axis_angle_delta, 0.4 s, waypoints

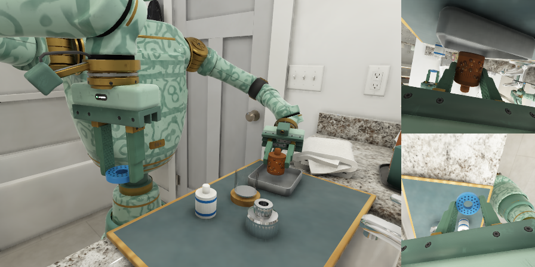R 469 -288 173, 0 0 -100, -94 -34 0, 41. L 496 128 74, 31 -87 -38, 94 34 -1, 43. Base. Camera 781 -445 323, -67 68 -28, 71 70 1

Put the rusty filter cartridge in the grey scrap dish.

right position: 0.0 0.0 0.0; rotation: 0.59 -0.33 0.73 0.1; gripper: 3.2
left position: 0.0 0.0 -2.7; rotation: 0.21 -0.75 0.63 0.1; gripper: 3.3
base: 0.0 0.0 0.0
